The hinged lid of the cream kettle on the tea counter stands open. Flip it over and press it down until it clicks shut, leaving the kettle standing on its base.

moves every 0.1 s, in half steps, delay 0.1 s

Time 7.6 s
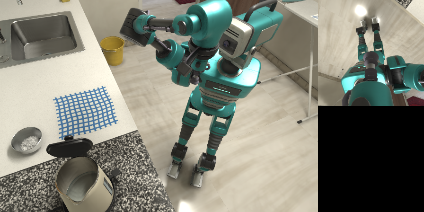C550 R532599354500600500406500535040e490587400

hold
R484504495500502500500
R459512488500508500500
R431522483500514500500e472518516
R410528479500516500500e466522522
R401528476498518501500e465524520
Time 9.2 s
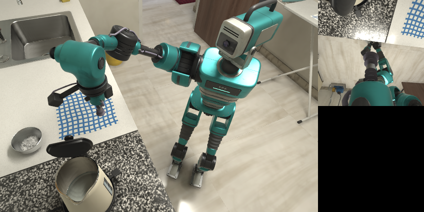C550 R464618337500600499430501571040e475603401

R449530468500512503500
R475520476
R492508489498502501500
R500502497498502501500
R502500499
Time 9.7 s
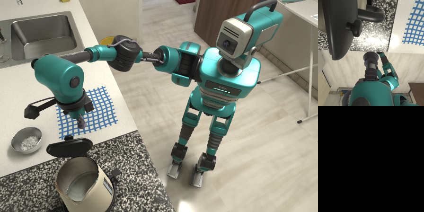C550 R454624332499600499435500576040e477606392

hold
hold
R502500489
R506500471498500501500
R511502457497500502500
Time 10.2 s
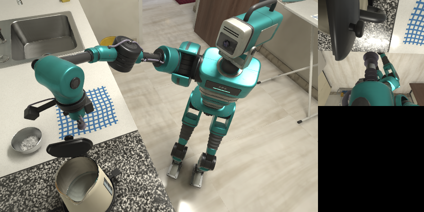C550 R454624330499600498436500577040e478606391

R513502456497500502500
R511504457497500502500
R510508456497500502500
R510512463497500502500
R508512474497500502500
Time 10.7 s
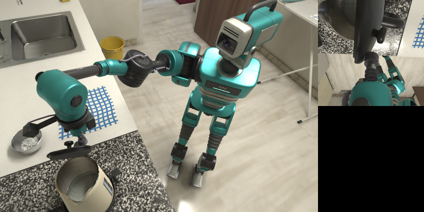C550 R458625318497600496436502577040e488609377

R504510482
R504510485498500501500
R507510482498498501500e508518484
R507510482e497522492
R508524474497500502500e495518494
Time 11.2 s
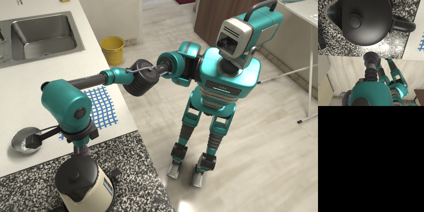C550 R460628313496600494435502576040e493613371

R507546462496502501500e493514500
R507550465496500501500e496514498
R504538478497500502500e494502505
R504536485497500502500e484496512
R503532490e481496519
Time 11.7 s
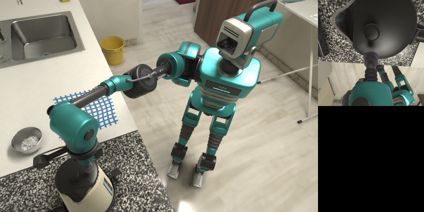C550 R462639305494599491435503576040e491617370

R501534494e482502513
R500530497e483508507
R500526500
R500520500
R498514501
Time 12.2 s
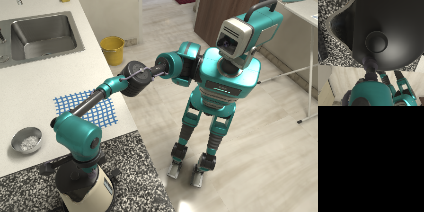C550 R462646304494599490435504576040e487617373

hold
R496510501
hold
hold
R497484502
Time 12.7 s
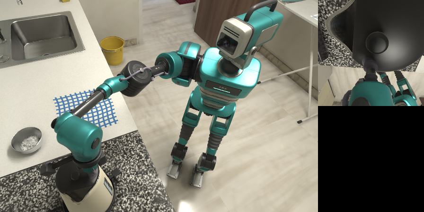C550 R462646304494599490435504576040e487617373

R499456506
R506426515
R515410524
R523410538
R528422549
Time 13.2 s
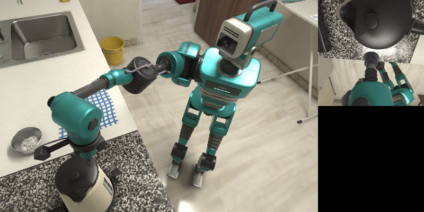C550 R464630308494599490435504576040e491612372

R528440552
R525458541
R514478522
R503494508
hold
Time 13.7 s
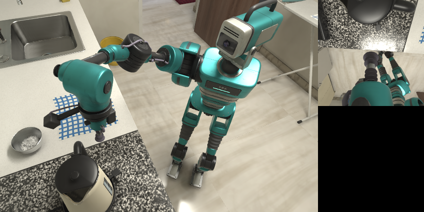C550 R470618318494599490435504576040e486601385

hold
hold
hold
hold
hold
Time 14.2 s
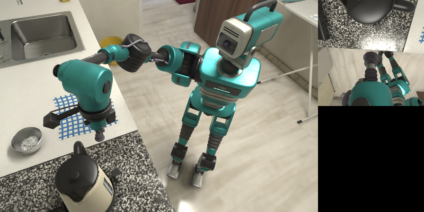C550 R470618318494599490435504576040e486601386

hold
hold
hold
hold
hold
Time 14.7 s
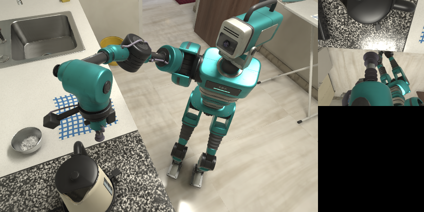C550 R470618318494599490435504576040e486601385

done
